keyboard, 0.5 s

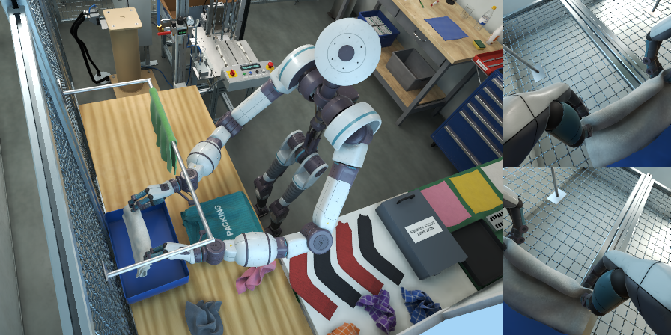R -218 1435 686, -72 55 -42, -48 -83 -28, 7, tips 23 49 152, 29 76 155, 6 76 155. L -127 1440 473, -80 56 -19, 55 83 13, 5, tips 23 -53 150, 29 -79 155, 6 -79 154. Base. Camera 1669, 16 82 55, 98 -19 0

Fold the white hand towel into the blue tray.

R> a48 f31 s20 i2 l3 x7 L> a48 f31 s20 i1 l3 x5
